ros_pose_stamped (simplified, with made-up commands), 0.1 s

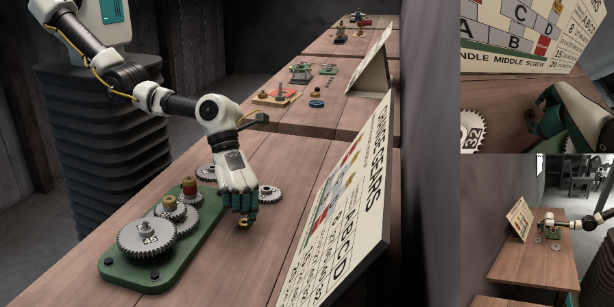R 658 -260 896, 0 0 -100, 80 -60 0, 24, tips 15 20 124, 15 74 126, 7 43 74, -10 40 66, -21 39 60. Base. Camera 978 -829 1354, -47 77 -44, 86 51 -3
pose: {position: {x: 0.6576, y: -0.2596, z: 0.8958}, orientation: {x: -0.894, y: -0.449, z: -0.002, w: 0.000}}
gripper: {position: 0.0237}
thumb: {thumb_x: 0.0149, thumb_y: 0.0199, thumb_z: 0.1241}
index: {index_x: 0.0150, index_y: 0.0741, index_z: 0.1256}
middle: {middle_x: 0.0066, middle_y: 0.0431, middle_z: 0.0736}
ring: {ring_x: -0.0099, ring_y: 0.0400, ring_z: 0.0662}
little: {little_x: -0.0213, little_y: 0.0395, little_z: 0.0595}
base: {forward: 0.0000, left: 0.0000, turn_left: 0.000}

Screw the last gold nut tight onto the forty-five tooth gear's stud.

pose: {position: {x: 0.6578, y: -0.2600, z: 0.8936}, orientation: {x: -0.894, y: -0.448, z: -0.002, w: 0.000}}
gripper: {position: 0.0240}
thumb: {thumb_x: 0.0147, thumb_y: 0.0201, thumb_z: 0.1241}
index: {index_x: 0.0154, index_y: 0.0745, index_z: 0.1257}
middle: {middle_x: 0.0066, middle_y: 0.0438, middle_z: 0.0729}
ring: {ring_x: -0.0100, ring_y: 0.0399, ring_z: 0.0657}
little: {little_x: -0.0210, little_y: 0.0395, little_z: 0.0596}
